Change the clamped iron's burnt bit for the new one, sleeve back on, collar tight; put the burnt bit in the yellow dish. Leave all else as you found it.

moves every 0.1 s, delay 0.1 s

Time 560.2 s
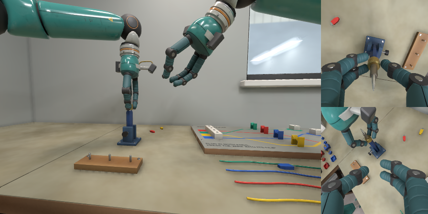C503 R507484331438574526567532567019t500481646i512518647m488517646e602474283 L476502345500600500514500401022t500521645i512481646m488482646e414458305

L499500500501447500500m500497500
L500500500501447500500m500499500
L500500500500447500500i500499500e500494499
L500500500500447500500
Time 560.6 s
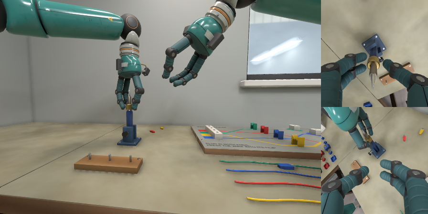C503 R507484331438574526567532567019t500481646i512518647m488517646e602474283 L476502345500600500580500440029t500524646i512479647m488477646e414458305

L500500500500447500500
L500499500501447500500
L500500501501450501500
L500500500500469500500
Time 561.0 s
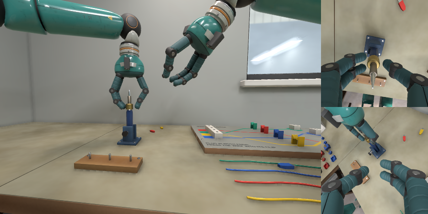C503 R507483331438574526567532567019t500481646i512518647m488517646e602474283 L476502345500600500599500513029t500524646i512478647m488477646e414455304

L500500500500489500500
L500500500500498500500
hold
Lt500496500i500504500m500503500
L500500500500501500500t500488500i500511500m500511500
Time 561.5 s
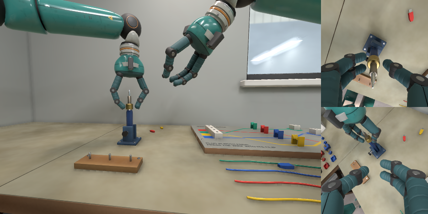C503 R507483331438574526567532567019t500481646i512518647m488517646e602474283 L476502345500600500595500532029t500524646i512478647m488477646e414455304

L500500500500502500500
L500500500500504500500t500496499i500504499m500503500
L500500500500506500500t500493496i500506497m500504498
L500501500500510500500t500487493i500511495m500507496
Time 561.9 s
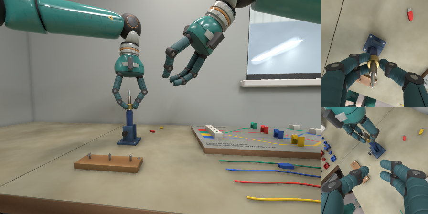C503 R507483331438574526567532567019t500481646i512518647m488517646e602474283 L476502345500600500596500529014t500516646i512484647m488485647e414455304

L500500500500515500500t500486494m500508497
L499500500500513500500t500491496i500508497m500505498
L499499500500509500500t500491497m500504499
L500499500500505500500
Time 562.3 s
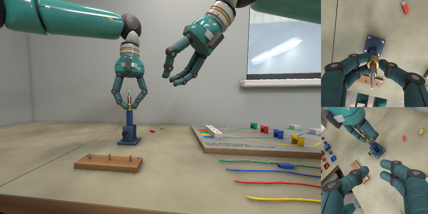C503 R507483331438574526567532567019t500481646i512518647m488517646e602474283 L476502345500600500599500512012t500515645i512485646m488486645e414456304

hold
hold
L500500501500501500500t500488495i500510497m500507498
L499500501500502500500t500481491i500516494m500512495
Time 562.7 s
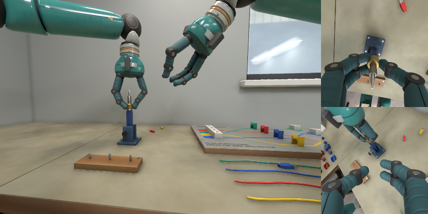C503 R507483331438574526567532567019t500481646i512518647m488517646e602474283 L476502345500600500600500507012t500515645i512485646m488486646e414456304

L499500501500506500500t500478489i500519492m500515494
L499500501500510500500t500475486i500521490m500517492
L500499501500516500500t500472484i500523489m500519491
L500499501500521500500t500469481i500526487m500521489
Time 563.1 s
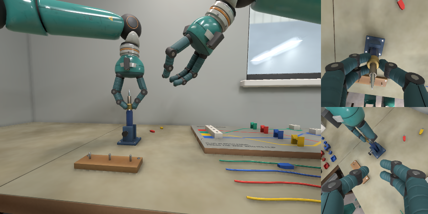C503 R507483331438574526567532567019t500481646i512518647m488517646e602474283 L476502345500600500600500499010t500514645i512486646m488488645e414456305

L500499501500523500500t500470482m500521490e499499499
L499499501500523500500
L500499501500523500500
L500499501500524499500
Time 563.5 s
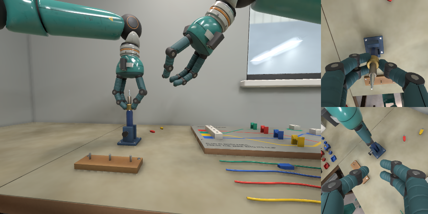C503 R507483331438574526567532567019t500481646i512518647m488517646e602474283 L476502345500600500595500468010t500514644i512486646m488488645e414456305

L500499502500524499500
L500499502500523500500
L500500500500496500500
hold
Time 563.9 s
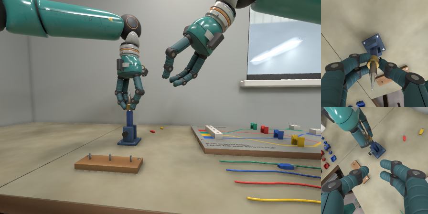C503 R507484332438574527567532567019t500481646i512518647m488517646e602474285 L476502346500600500578500438010t500514644i512486646m488488645e414457307

hold
hold
hold
L500500501500506500500
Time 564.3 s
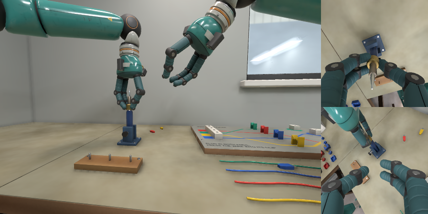C503 R507484331438574526567532567019t500481646i512518647m488517646e602474283 L476502345500600500585500447010t500514644i512486646m488488645e414457305

L500500501500513500500
L500500501500519500500
L501500501500523500500
L501500501499526499500m500518491
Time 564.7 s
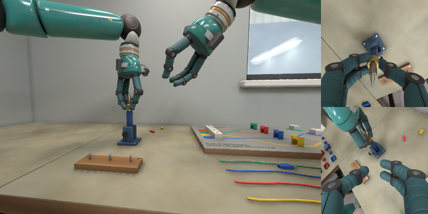C503 R507484331438574526567532567019t500481646i512518647m488517646e602474283 L476502345500600500573500431009t500514644i512486646m488489645e414458305

L501500501499525499500
L501500501500517500500
hold
Li500528486m500517492
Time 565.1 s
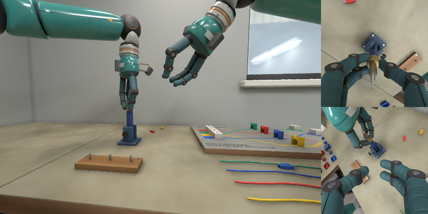C503 R507484332438574527567532567019t500481646i512518647m488517646e602474285 L475503346499600500551500414010t500514644i512485646m488490645e414458307

hold
Lt500477487i500522490m500513494
L502500502t500492496i500508497m500504498
L502499503t500501500i500499500m500499500
Lt500502500i500498500m500498500
L503499502t500502500i500497500m500497500
L502498501t500502500i500496500m500497500
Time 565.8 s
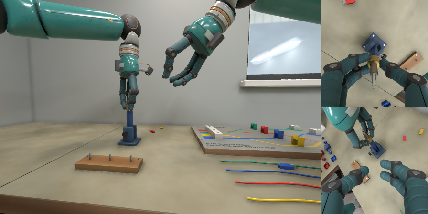C503 R507484332438574527567532567019t500481646i512518647m488517646e602474285 L476502347500600500550500414015t500517645i512483646m488487645e414458307

L501495500t500512500i500488500m500486500
L500485500t500514500i500488500m500481500
L500473500t500510500m500485501
L500465500m500494501e505479497
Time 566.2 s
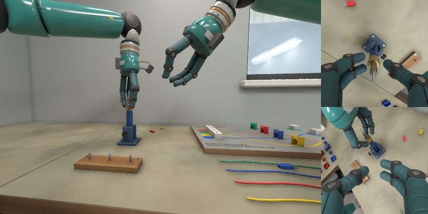C503 R507484331438574526567532567019t500481646i512518647m488517646e602474283 L476499345500600500550500414036t500527645i512474646m488475646e415457305

Re500499500 L500462499e505470494
L497463491m500501500e499466489
L493467480e490473487
L489478467e479485486
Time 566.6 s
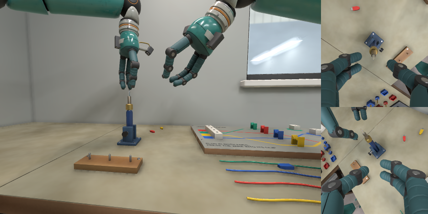C503 R507484331438574526567532567019t500481646i512518647m488517646e602474283 L475484343500600500550500413045t500531645i512470646m488469647e416445302

L487487460e472491484
L487494461
L490494468
L495497482
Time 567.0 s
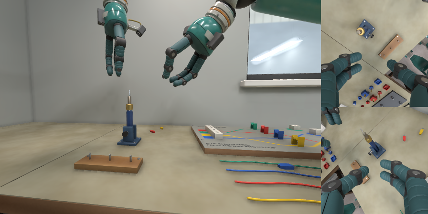C503 R507484332438574526567532567019t500481646i512518647m488517646e602474284 L470477330500600501550501413045t500531645i512470646m488469646e406440298

L498499494
hold
hold
hold
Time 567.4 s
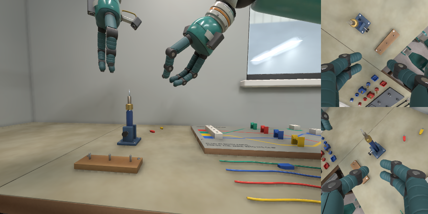C503 R507484331438574526567532567019t500481646i512518647m488517646e602474283 L469476323500600500550501413045t500531645i512470646m488469646e403440294

hold
hold
hold
hold
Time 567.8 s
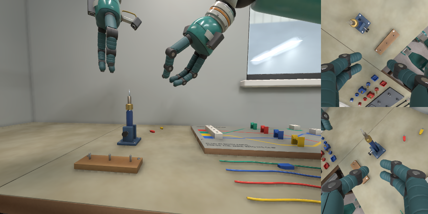C503 R507484331438574526567532567019t500481646i512518647m488517646e602474283 L469476323500600500550500413045t500531645i512470646m488469646e404440294

hold
hold
hold
hold
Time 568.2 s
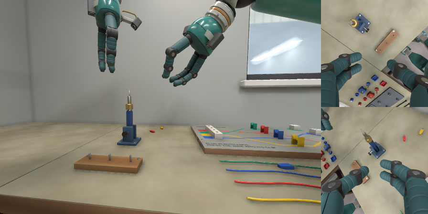C503 R507484331438574526567532567019t500481646i512518647m488517646e602474283 L469476324500600500550500413045t500531645i512470646m488469646e404440294

done
